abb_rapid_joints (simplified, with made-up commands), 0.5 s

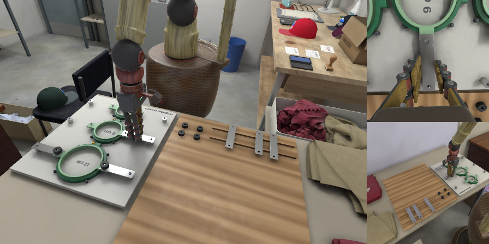R joints -21 14 36 102 0 28 90, 490 177 53, 0 0 -100, -93 -37 0, 25. Torso joints 214. Base. Camera 832 615 559, -62 -45 -64, -61 79 4
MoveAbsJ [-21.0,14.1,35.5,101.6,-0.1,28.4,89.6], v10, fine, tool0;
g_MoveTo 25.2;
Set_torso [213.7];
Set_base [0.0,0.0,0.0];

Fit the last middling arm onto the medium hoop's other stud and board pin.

MoveAbsJ [-21.0,14.2,35.5,101.5,-0.2,28.5,89.7], v10, fine, tool0;
g_MoveTo 38.3;
Set_base [0.1,0.0,0.0];
